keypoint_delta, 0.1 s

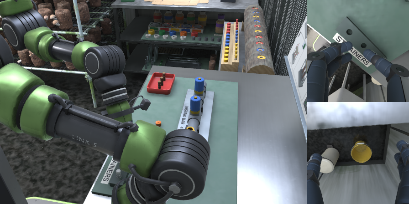R -42 529 294, 0 100 0, 98 0 -21, 126, tips 0 -75 146, 12 74 147, -12 74 147. L -103 540 558, -2 100 5, 43 6 -90, 19, tips 0 18 145, 12 -18 147, -12 -17 147. Base. Camera 617, -2 58 81, 100 4 0

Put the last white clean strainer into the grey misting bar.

R500500500 L486501451502500493499500502t500499500i500500500m500500500 B500500500
